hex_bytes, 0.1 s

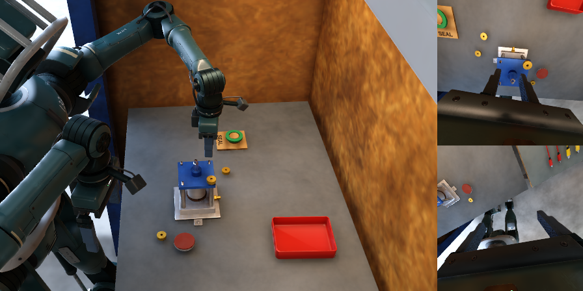R -205 739 627, 0 100 0, -17 0 -98, 110. L -11 895 1020, 0 100 0, -5 0 -100, 39. Base. Camera 1105, 1 66 75, 100 -2 0

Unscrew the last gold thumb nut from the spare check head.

80080080080080080000084388D87880C7FEA6DA52800800800
